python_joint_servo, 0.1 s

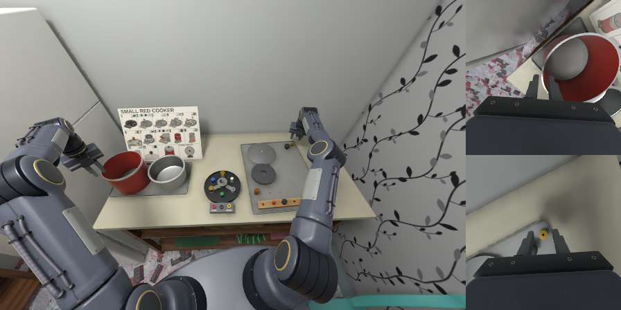R joints 35 65 24 24 -43 65 8, 661 -579 869, 28 -17 -94, -53 -85 0, 38. L joints 10 45 -19 51 -6 78 12, 578 437 966, -1 0 -100, 55 -83 0, 18. Torso joints 491. Base. Head -14 47. Camera 51 -21 1505, 66 -17 -74, -25 -97 0
right.servo_j([0.603, 1.140, 0.427, 0.424, -0.750, 1.131, 0.146])
right.gripper.move(0.038)
left.servo_j([0.178, 0.777, -0.324, 0.889, -0.100, 1.369, 0.204])
left.gripper.move(0.018)
torso.move(0.491)
base.move(0.000, 0.000, 0.000)
head.move(-0.251, 0.825)

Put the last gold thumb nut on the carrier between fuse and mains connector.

right.servo_j([0.607, 1.150, 0.423, 0.425, -0.750, 1.113, 0.153])
